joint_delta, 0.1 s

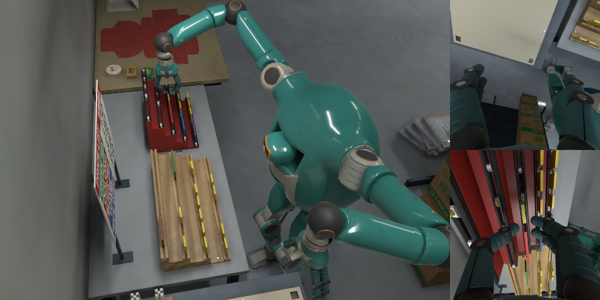R joints 51 111 -51 100 -72 78 23, 354 -542 986, -1 -1 -100, -96 28 1, 19, tips 0 -18 145, 12 17 147, -12 18 146. L joints 117 108 -82 113 -64 105 -57, 332 407 1155, 0 0 -100, 0 -100 0, 126, tips 0 75 145, 12 -74 147, -12 -74 147. Torso joints 475. Base. Camera 717 689 2083, -30 -58 -76, -90 42 4

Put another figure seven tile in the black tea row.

R520498529552494529566501t500500500i500500500m500500500 L500500500500500500500500 B500500500
